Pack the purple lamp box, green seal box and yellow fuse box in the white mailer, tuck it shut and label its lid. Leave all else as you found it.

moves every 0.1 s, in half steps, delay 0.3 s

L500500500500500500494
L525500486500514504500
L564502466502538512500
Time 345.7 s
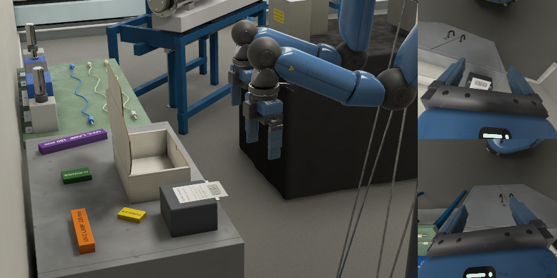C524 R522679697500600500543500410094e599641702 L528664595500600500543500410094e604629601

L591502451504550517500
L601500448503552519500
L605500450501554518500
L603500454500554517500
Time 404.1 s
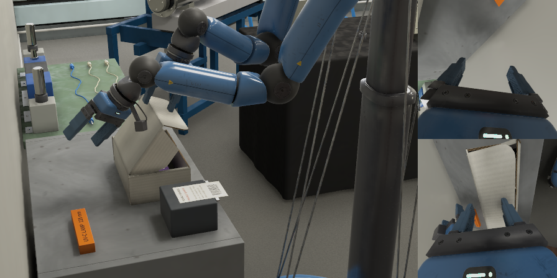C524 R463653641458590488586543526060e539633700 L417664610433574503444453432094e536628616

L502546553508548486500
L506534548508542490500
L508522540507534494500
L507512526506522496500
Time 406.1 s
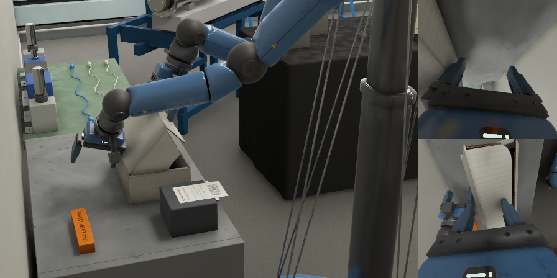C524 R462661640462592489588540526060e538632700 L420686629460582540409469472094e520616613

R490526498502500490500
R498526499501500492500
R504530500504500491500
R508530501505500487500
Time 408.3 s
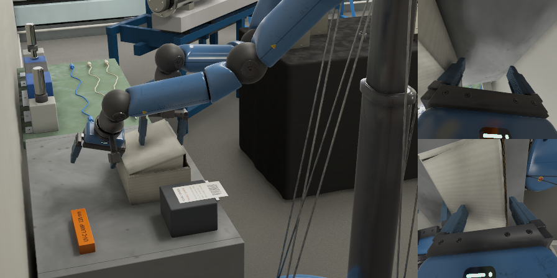C524 R464679641486599496595514529094e531629696 L420686629460582540409470472094e520616613

R502514501501500498500
R504524502502500494500
R502526501
R502522501502500496500
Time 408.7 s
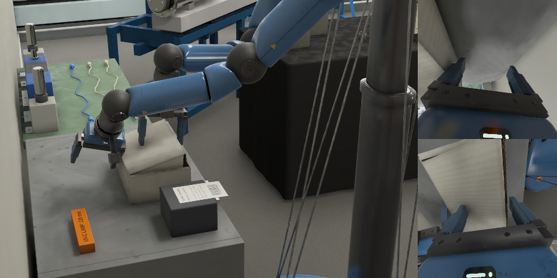C524 R464680641487599496595514529094e531628696 L420686629460582540409469472094e520616613

hold
hold
L499482476497498503500
L498462452493492506500
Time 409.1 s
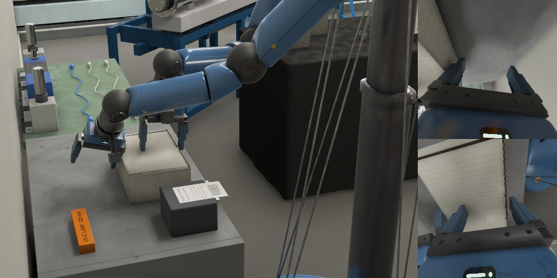C524 R464684641489599497595511529094e530628696 L420686629460582540409469472094e520616613

L503452441488482513500
L514452439482472518500
L532452444478466521500
L546450450476462521500
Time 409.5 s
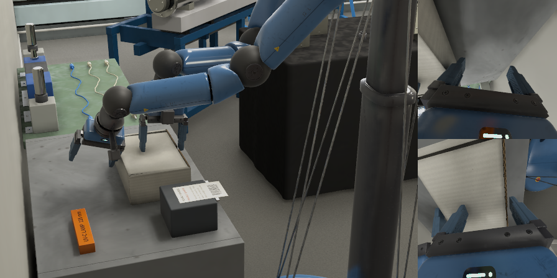C524 R464684641489599497595511529094e530628696 L420680622455582535412465469094e526621612

L567456458474460522500
L587462466471460523460
L606470474469462522460
R500504500 L614478480468466521460
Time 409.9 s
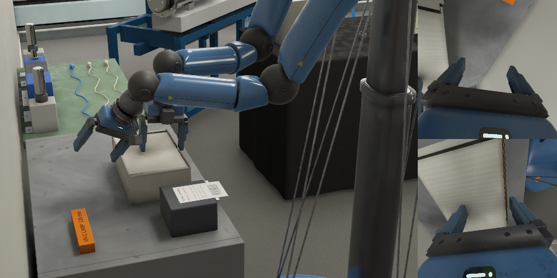C524 R464684641489599497595512529094e530628696 L428669610437577507429446455094e547634616

R498484499 L618486486468472521500
R493456497 L619492490469476522460
R474438485499500502500 L617500494474482522460
R453436472498500504460 L616508496476488521470
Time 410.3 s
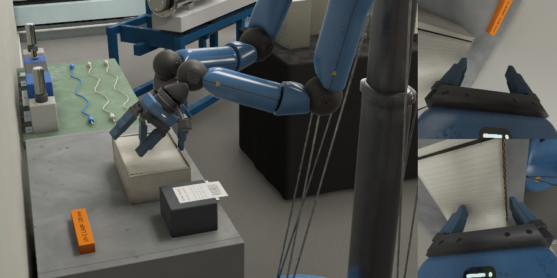C524 R465683641489599497595511529094e530628695 L452663605428563471452425454073e577641620

R442440468498500506460 L617520494476494521500
R442450468497500507460 L613532488475498518500
R454464475500500506500 L605542476475498518500
R471478486500500504460 L595548463474496517500
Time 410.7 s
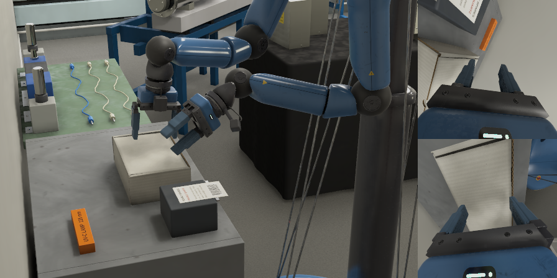C524 R457670637487599496595513529094e523622690 L479663603424544452471411466049e605638615

R487490495499500502462 L580548457474494517500
L564540459474494517500
L547530469479496515500
R500500500 L531520482484500513500
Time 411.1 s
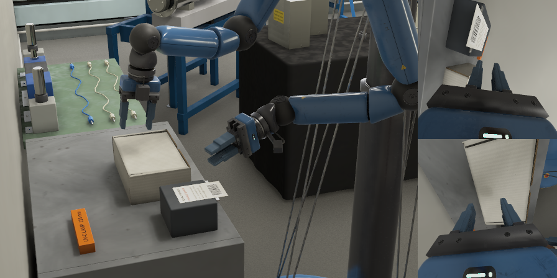C524 R448663632484599496594517529054e518617686 L501673597421523443484403484024e620631609

L516510492491500507500
L506504496
hold
hold
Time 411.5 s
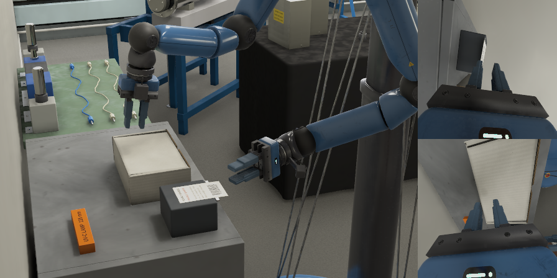C524 R448663632484599496594517529026e518616686 L511679591420506440494400498024e622631610

L487510488498498506500
L475522477498498510500
L469518475500498506500
L470510477499498502476
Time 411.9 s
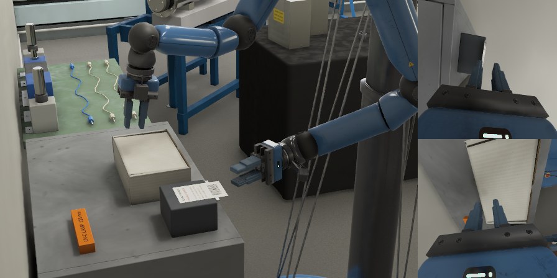C524 R448663632484599496594517529026e518616686 L511679590420505440495400499024e620632612

L474504479
L478500480
L486500488
hold
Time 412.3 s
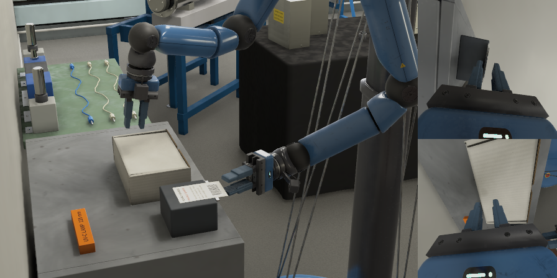C524 R448663632484599496594517529026e518617686 L504683585421500438500400500024e614635619

hold
hold
hold
hold
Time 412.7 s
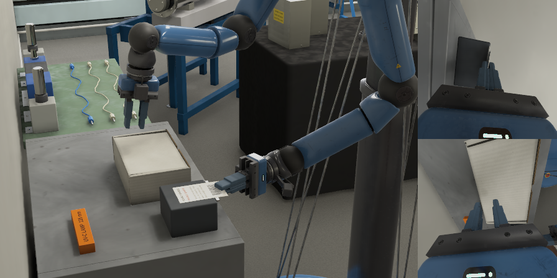C524 R448663632484599496594517529026e518617686 L501683583421500438500400500000e612636621

hold
hold
L503498503
hold
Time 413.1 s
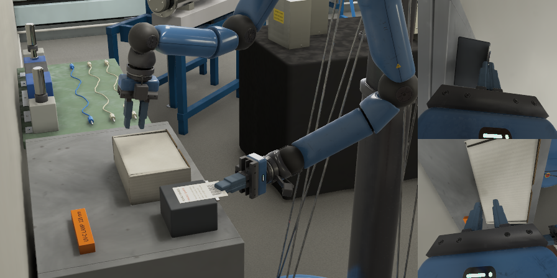C524 R448663632484599496594517529026e518617686 L501683583421501438500400500000e612636621

hold
hold
hold
L516492504
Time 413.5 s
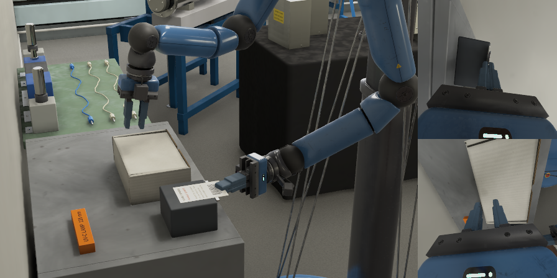C524 R448663632484599496594517529026e518617686 L502683583421501438499400500000e613635621

L529482508
L533466509
L524452510499500502500
L508446516499502502500
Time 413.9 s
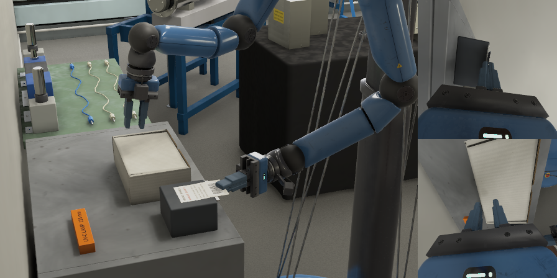C524 R448663632484599496594517529026e518617686 L504682584421501438499400499000e616634620

L489448528499504502500
L458466550499504502500
L434484572497504503500
L422494585497504501500
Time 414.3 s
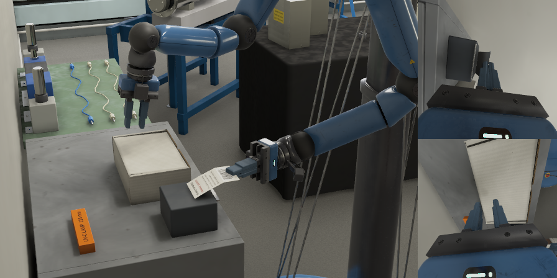C524 R449663632484599496594517529026e518616686 L508671587421500439500400500000e623631615

L420496590
L425494593501498498500
L427492593502496496500
L430494592502498494500
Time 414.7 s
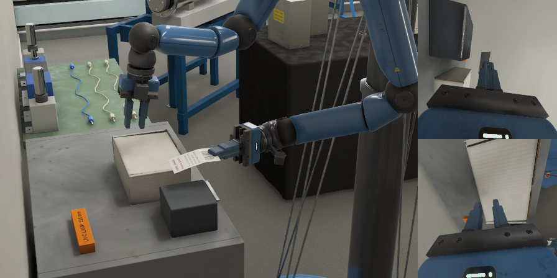C524 R448663632484599496594517529026e518617686 L493668603419498441501400501000e605637609

L433498589503498493500
L442502578504496491500
L455504564504498491500
L469504544503500493500
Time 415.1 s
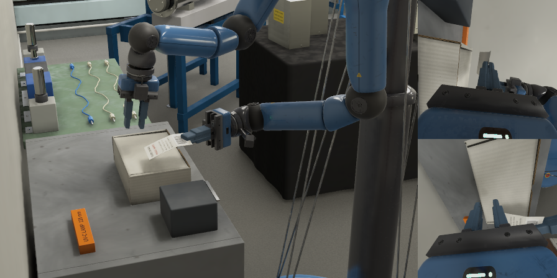C524 R448663632484599496594517529026e518617686 L477667624420501439498400500000e584641618

L483502526502500494500
hold
hold
L500500500
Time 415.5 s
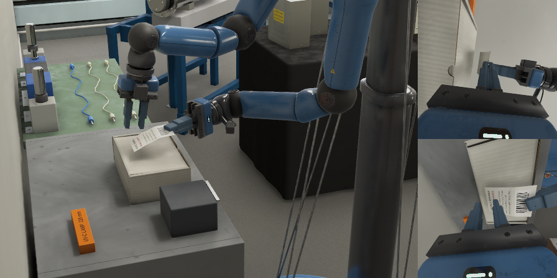C524 R448663632484599496594517529026e518617686 L468668636422508438492400498000e574640626

L500500500
hold
hold
hold
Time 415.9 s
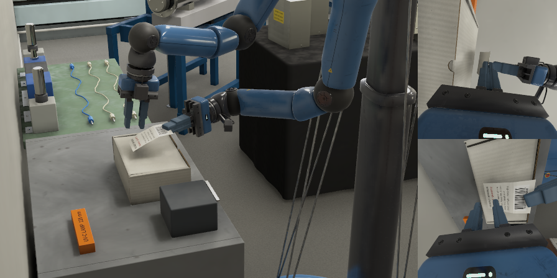C524 R448663632484599496594517529026e518617686 L468668637422508438491400497000e574640626

hold
L499500497
hold
L500498500
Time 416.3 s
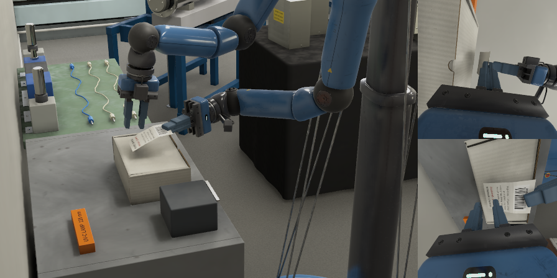C524 R448663632484599496594517529026e518617686 L467668637422508438491400497000e574640626

hold
R498512499502500496500 L499508502502500496500
R498534499503500488500 L498522504502500490500
R498546499504500484500 L497530503504500484500
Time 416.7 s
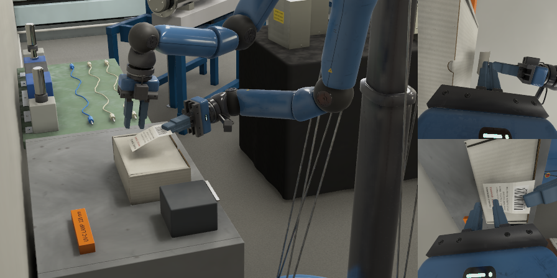C524 R448663632484599496594517529026e518617686 L467668637422508438491400497000e574640626

R498550499505500483500 L496530500506500481500
R498548499504500484500 L497528501507500477500
R501542498503500488500 L499524502508500475500
R501534498 L502516501506500479500
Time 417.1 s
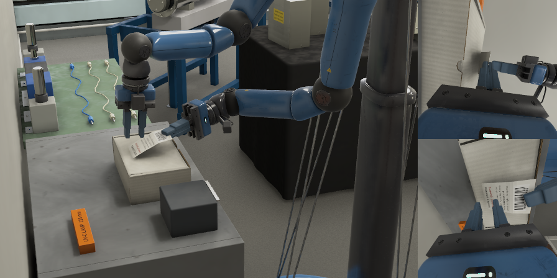C524 R448673632495600499596505529026e512611683 L467673637423519439481402494000e573640627

R502530501
R502522501500500500500
hold
R500506500
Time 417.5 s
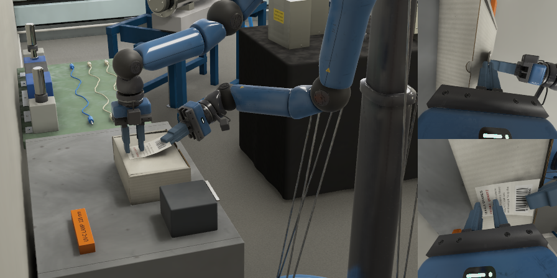C524 R448681632500600500596500529026e508604681 L467677637427532440467406490000e572640627

hold
hold
L500500500500500500514
hold
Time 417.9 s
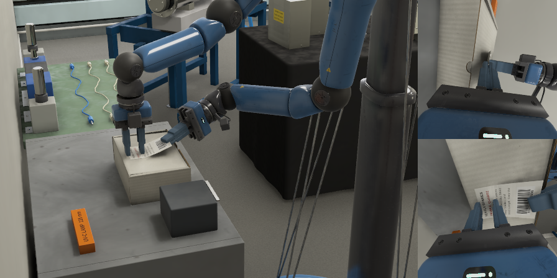C524 R448682632500600500596500529026e508603680 L467677637427532440467406490000e572640627

hold
hold
hold
hold
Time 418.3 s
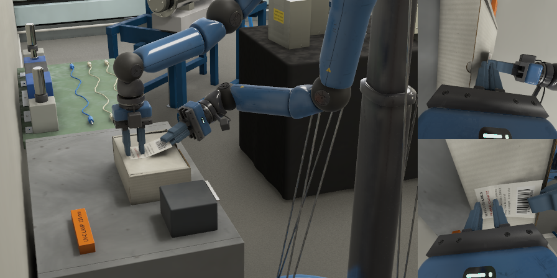C524 R448682632500600500596500529026e508604680 L467677637427532440467406490014e572640627

L505496504
L516492513
L524490516
L526488511
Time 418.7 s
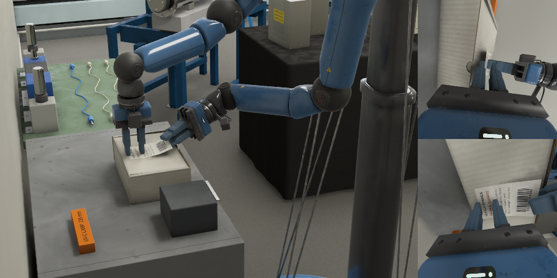C524 R448682632500600500596500529026e508604680 L467677638427532440467406490014e573640627

R504498502 L529484488501498498500
R511486505 L533482455502498496500
R526480506 L539478432502500496540
R547486513 L545474421502500496540
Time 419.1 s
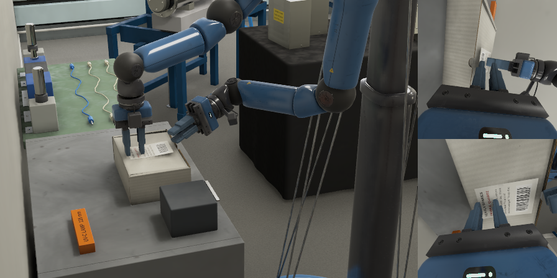C524 R448682632500600500596500529026e508605681 L473674639427532439467406490014e577640624

R554496516 L548472420502500496540
R548506515 L548472420500500496540
R532514511 L546472419500500496540
R516522504499500502500 L542474418500500496533
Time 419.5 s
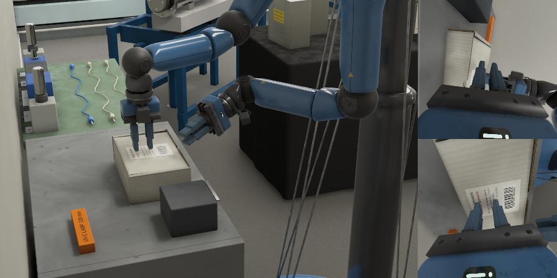C524 R456679634500600500596500529026e517616686 L483669622428536440463408488014e591640614

R502520501498500506500 L536478428
R500510500497500512500 L527484449501498498500
R500506500497500512500 L516490472
R502506501498500506500 L506496490
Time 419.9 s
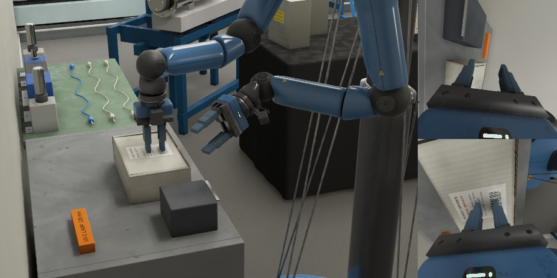C524 R461682635498600499596502529026e522621689 L492663605429539441460409488056e608636609

R500508500499500502500
R500508500
hold
L498500499
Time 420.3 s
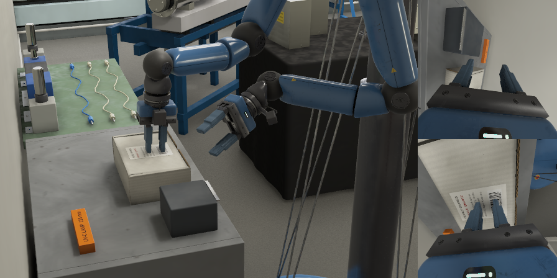C524 R461682635492600498595508529026e524623690 L495662601430539440460409487060e611635610

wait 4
L497500497
hold
hold
hold
R500482504502500494500
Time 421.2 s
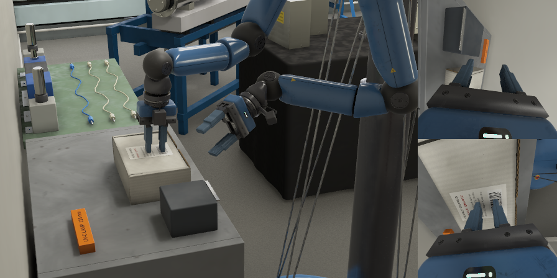C524 R461682635492600498595508529026e524623690 L494662601430539440460409488060e611635610

R500458515504500491534
R498452538500500500500 L500500500
R500458565495500511500
R502464585494500519500
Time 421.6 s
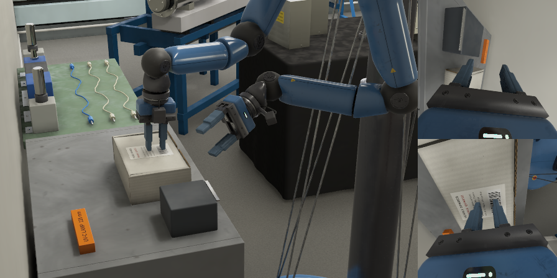C524 R461678637496600499596504529026e523622690 L494662601430539440460409487060e611635610

R502466591493500523500
R501466593495500524500
R499468592495500524500
R498468590494500526500
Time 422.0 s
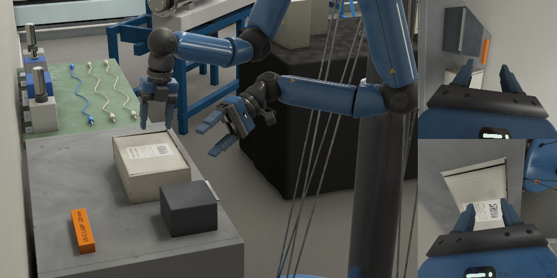C524 R461669654483598495594518529060e533632703 L494662601430539440460409488060e611635610

R499468588494500526500
R500474569495500517500
R501484546497500512500
R499492523
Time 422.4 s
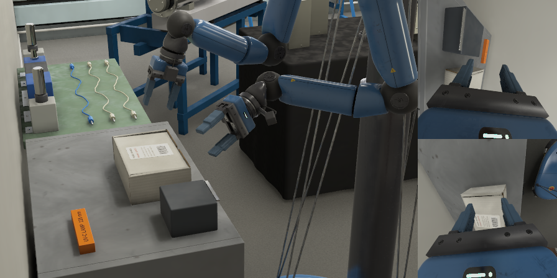C524 R460662674465593489589537527060e545638716 L494662601430539440460409487060e611635610

hold
hold
hold
hold
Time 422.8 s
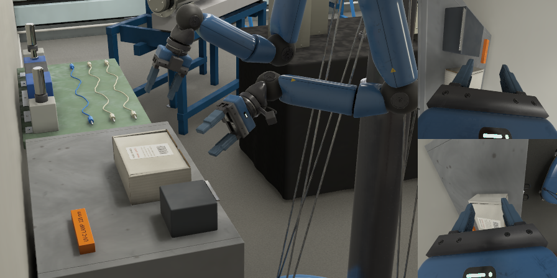C524 R460659680460591488587542527060e549639719 L495662601430539440460409488060e611635610

hold
hold
hold
hold
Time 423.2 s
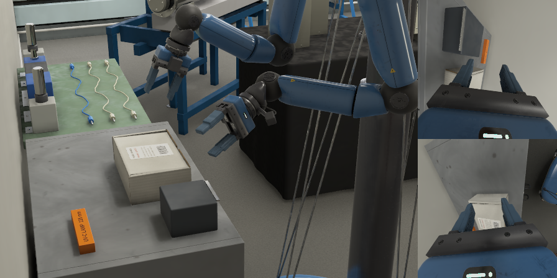C524 R460659680460591488587542527060e549639719 L494662601430539440460409487060e611635610

hold
hold
hold
hold
hold
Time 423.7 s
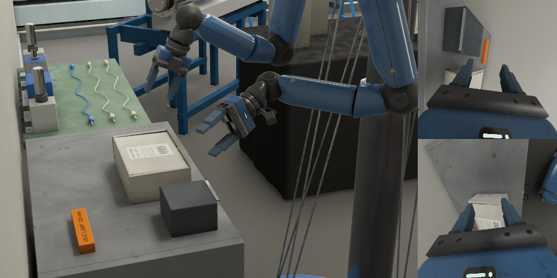C524 R460659680460591488587542527060e549639719 L494662601430539440460409487060e611635610

hold
hold
hold
hold
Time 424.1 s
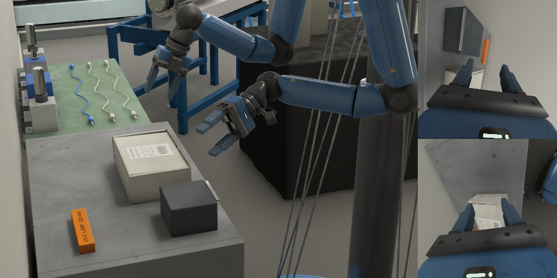C524 R460659680460591488587542527060e549639719 L494662601430539440460409487060e611635610

done
